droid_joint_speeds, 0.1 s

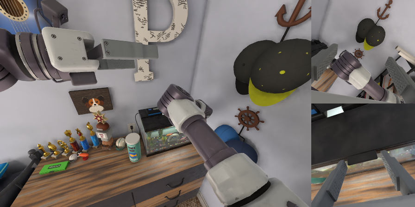R joints 103 -7 122 95 56 -34 5, 663 -383 313, 71 -1 -71, -1 -100 0, 72. L joints 98 28 -31 126 -62 -3 -34, 398 -70 800, 26 -96 -7, -92 -27 30, 104. Torso joints 891. Camera 144 -29 828, 83 -27 -49, -31 -95 0

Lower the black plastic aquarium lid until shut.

[0.25, -0.07, -0.14, 0.41, 0.33, -0.01, -0.37, 0.00, -0.01, 0.00, 0.00, -0.01, 0.00, 0.00, -0.01, 0.00, 0.000]
